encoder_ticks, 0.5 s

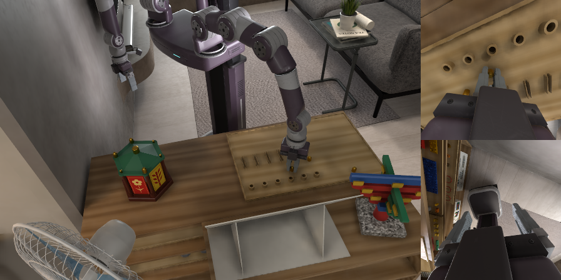R joints -13 19 41 115 2 5 12, 329 -117 170, 0 -1 -100, 0 -100 1, 94. L joints 90 75 7 74 13 22 -73, 86 664 27, 7 4 -100, 47 -88 0, 15. Torso joints 776. Base. Camera 769 1152 996, -40 -60 -70, -77 63 -10
1896,2262,2512,3356,2067,2103,2181,94,3070,2898,2131,2891,2192,2295,1214,15,776,0,0,2048

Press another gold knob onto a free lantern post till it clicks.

1896,2263,2512,3355,2065,2103,2182,94,3028,2753,2157,3022,2198,2278,1252,0,776,0,0,2048
